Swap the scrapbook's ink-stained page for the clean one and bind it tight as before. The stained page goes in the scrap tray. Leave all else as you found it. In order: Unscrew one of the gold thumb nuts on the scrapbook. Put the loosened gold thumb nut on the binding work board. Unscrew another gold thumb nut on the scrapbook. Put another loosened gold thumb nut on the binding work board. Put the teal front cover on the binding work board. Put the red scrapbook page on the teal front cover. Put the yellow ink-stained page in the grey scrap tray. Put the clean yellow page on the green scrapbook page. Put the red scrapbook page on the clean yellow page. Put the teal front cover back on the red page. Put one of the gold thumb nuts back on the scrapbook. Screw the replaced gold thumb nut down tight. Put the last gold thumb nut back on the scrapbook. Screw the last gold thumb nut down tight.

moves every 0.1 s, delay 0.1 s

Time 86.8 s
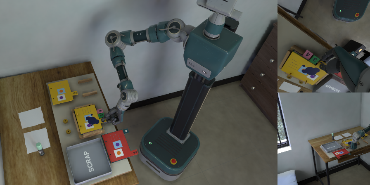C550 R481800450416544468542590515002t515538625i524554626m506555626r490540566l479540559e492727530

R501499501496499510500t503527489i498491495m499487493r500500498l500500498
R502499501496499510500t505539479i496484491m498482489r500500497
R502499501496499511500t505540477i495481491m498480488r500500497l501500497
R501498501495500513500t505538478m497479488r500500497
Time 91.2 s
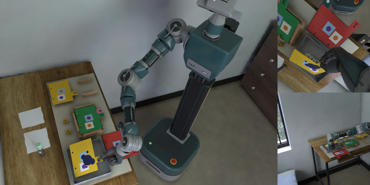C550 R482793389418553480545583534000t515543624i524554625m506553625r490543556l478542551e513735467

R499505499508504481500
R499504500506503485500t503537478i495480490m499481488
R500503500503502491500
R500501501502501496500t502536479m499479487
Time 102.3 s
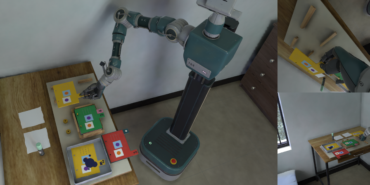C550 R452789480411516457511598513000t515541623i524553625m506552625r490542556l478542551e502716563

R540501464
R540501464
R539501464
R536502467
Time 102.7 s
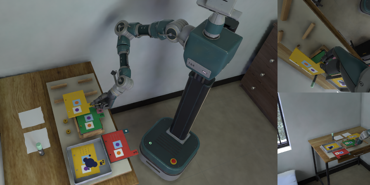C550 R468790464411516457511598514000t515541623i524553625m506552625r490542556l478542551e505733554

R531503472
R524504479
R518504485
R514504488499500500500
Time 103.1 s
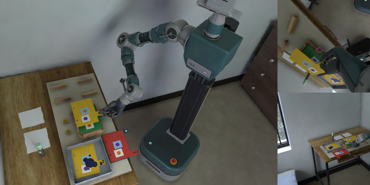C550 R478792454411516457511598514000t515541623i524553625m506552625r490542556l478542551e508743546

R512504490
R509502494t504536479i496482490m499482489r500501500
R505501497
R503500499
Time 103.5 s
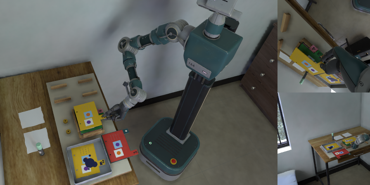C550 R482793451411516457511598513000t515541623i522553625m506551625r490542556l478542551e510746543

hold
hold
hold
R501502500501500501500
R501504500502499503500
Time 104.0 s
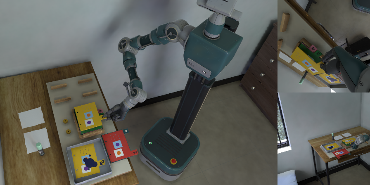C550 R482793451411516457512598513000t514541623i521553624m506551625r490543556l478542551e510747543

R501505500502499503500
R501505500502500502500
R501505500501500501500
R501505500
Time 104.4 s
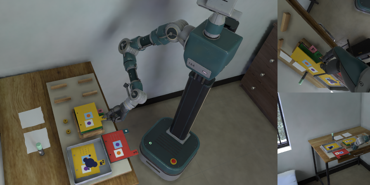C550 R482795451411515457508598516000t514541623i521553624m506551625r490543556l478542551e511748542

R501504501501500497500
R501504501501500492500
R500502500502501487500
R500502500503501484500
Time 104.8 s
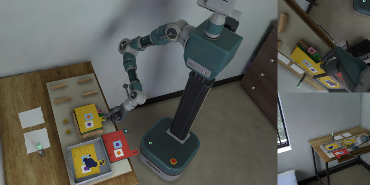C550 R482797451412520457513598517000t514541623i521553624m506551625r490543556l478542551e510747542

R500502500503501483500
R500502500502502485500
R501501500501501490500t504535480i498481491
R501500500500500494500
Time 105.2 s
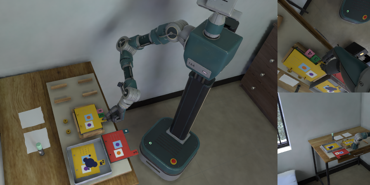C550 R482799451419542460537591520000t514542623i521553624m506552625r490543556l478542551e506744541

R501500500500500497500
R501500500501501498500i496482491m499480487
hold
hold
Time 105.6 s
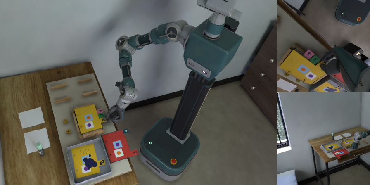C550 R482800451421546460541589520000t514542623i524553625m506553626r490543556l478542551e506743541

Ri495483491
hold
R501500501
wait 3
Rt502519492i498491496m500489494
Rt500501500i500499500m500499500
Rt500499500i500501500m500501500
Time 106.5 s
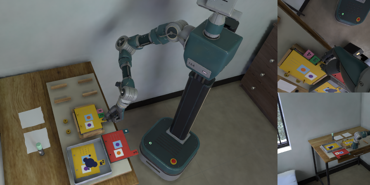C550 R482800451421546460542589520000t514541623i524554625m506553626r490543556l478542551e506743541

Rt499499500i500501500m499501500
Rt500499499i500502499m499501499
Rt500498499i500502499m499502499
Rt500492500i500508500m500509499r500499502l501498502
Rt501490501i499507500r500498506l500499503
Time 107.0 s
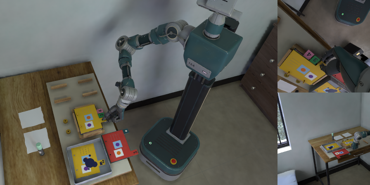C550 R482800451421546461542589520004t514538623i525557625m505556626r490543556l478542551e506743541

Rt501494501i499504501m501505500r500500505l501498506
Rr500499503l500499504
Rr500500502
Rr500500502l500500502
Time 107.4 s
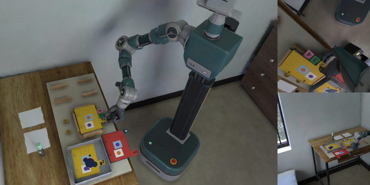C550 R482800451421546461542589520018t515530624i524563625m506563625r490542561l479540556e506743541

Rr500500502
Rr500500502
R505500502r500500502l500500501
R511500506r500500502
R518498507499501501500r500499501
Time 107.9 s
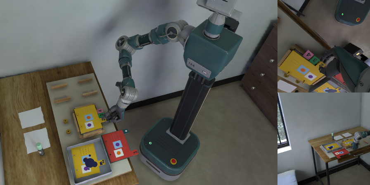C550 R483800452421546461542589520017t515531624i524562626m506563625r490541565l478540558e506743542

R524495505499503503500r500499501l501500501
R532493497498505505500
R541491486497506506500
R547491473497506506500l500499500
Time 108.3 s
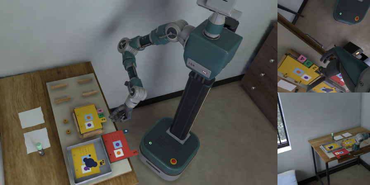C550 R496797451416541464537591515017t515531624i524562626m506563625r490540566l479540559e511750539

R549495462
R550499455
R549500454
R549500454
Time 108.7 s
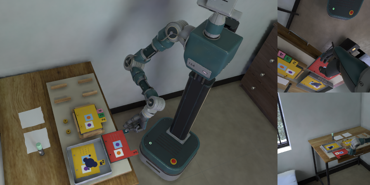C550 R517796433414538466535593513017t515531624i524562626m506563625r490540566l479539559e522763517

R549500455
R543505459
R534515466
R522522476
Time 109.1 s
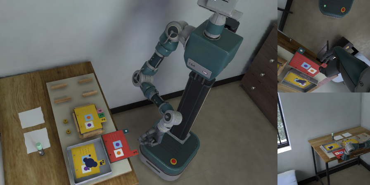C550 R533798417413537467535593514017t515531624i524562626m506563625r490540566l479539559e532767501

R511522486
R504517494
R502510498
R502504499
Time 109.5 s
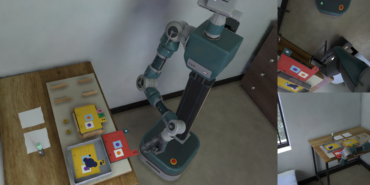C550 R537806412413537467535593514017t515531624i524562626m506563625r490540566l479539559e538768494

hold
hold
hold
R494500498
R488501495500501499500
